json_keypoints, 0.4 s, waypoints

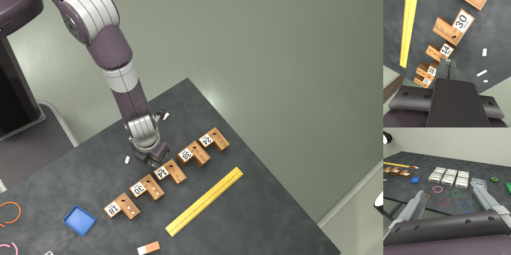R 294 -328 256, 91 31 -26, 37 -90 22, 94. L 557 287 116, 20 15 -97, -89 -38 -24, 9. Camera 809 31 1131, -25 36 -90, 57 81 17
{"right": {"points": [183.9, -365.4, 286.8, 272.8, -276.8, 243.1, 314.7, -379.8, 268.2]}, "left": {"points": [533.1, 268.5, 232.7, 543.7, 281.3, 113.0, 569.6, 292.2, 119.9]}}

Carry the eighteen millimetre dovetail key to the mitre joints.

{"right": {"points": [184.1, -365.2, 286.8, 272.9, -276.6, 243.1, 314.9, -379.6, 268.3]}, "left": {"points": [544.7, 215.3, 209.9, 572.0, 190.6, 95.2, 587.1, 204.0, 97.7]}}
